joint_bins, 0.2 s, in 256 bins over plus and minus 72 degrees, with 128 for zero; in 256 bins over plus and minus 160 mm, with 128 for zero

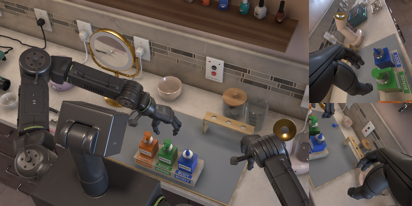R joints 141 90 -124 136 91 -67 18, 393 -271 1134, 0 1 -100, 87 50 1, 46, tips 12 10 104, 20 68 105, 5 69 106, -8 34 55, -18 33 50. L joints 110 39 -115 121 84 -34 22, 437 15 1053, 1 -4 -100, -43 90 -4, 42, tips 13 -12 104, 20 -67 105, 6 -66 106, -8 -33 56, -18 -33 50. Torso joints 775. Base. Camera -331 -415 2192, 57 34 -75, 46 -89 -6

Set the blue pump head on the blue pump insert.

128 128 128 128 128 128 128 146 128 128 128 128 128 128 128 128 128 128 128 128 128 128 128 129 128 127 128 117 124 148 133 128 128 128 128 128 128 128 128 128 128 128 128 128 128 128 128 128 128 128
